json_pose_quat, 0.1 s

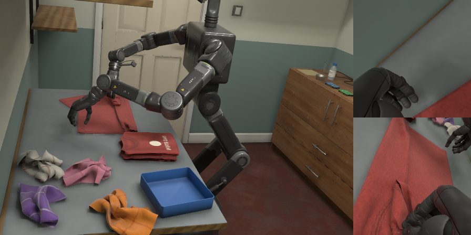R 428 -156 37, 0 0 -100, 28 96 0, 0, tips 15 43 125, 21 54 127, 2 48 124, -13 47 122, -28 49 109. L 598 204 47, 0 0 -100, -100 0 0, 30, tips 15 -24 124, 21 -69 125, 4 -69 125, -12 -70 122, -28 -72 109. Base. Camera 608 1755 784, -26 -88 -40, -97 22 13
{"right": {"position": [0.428, -0.156, 0.037], "rotation": [0.000, 0.140, 0.990, 0.002], "gripper": 0.000, "thumb": [0.015, 0.043, 0.125], "index": [0.021, 0.054, 0.127], "middle": [0.002, 0.048, 0.124], "ring": [-0.013, 0.047, 0.122], "little": [-0.028, 0.049, 0.109]}, "left": {"position": [0.598, 0.204, 0.047], "rotation": [0.000, -0.707, 0.707, 0.002], "gripper": 0.030, "thumb": [0.015, -0.024, 0.124], "index": [0.021, -0.069, 0.125], "middle": [0.004, -0.069, 0.125], "ring": [-0.012, -0.070, 0.122], "little": [-0.028, -0.072, 0.109]}, "base": [0.000, 0.000, 0.000]}

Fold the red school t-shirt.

{"right": {"position": [0.422, -0.156, 0.031], "rotation": [0.001, 0.138, 0.990, 0.005], "thumb": [0.021, 0.082, 0.101], "index": [0.019, 0.027, 0.113], "middle": [0.005, 0.040, 0.119]}, "left": {"middle": [0.004, -0.070, 0.125], "ring": [-0.012, -0.069, 0.121], "little": [-0.028, -0.071, 0.109]}}
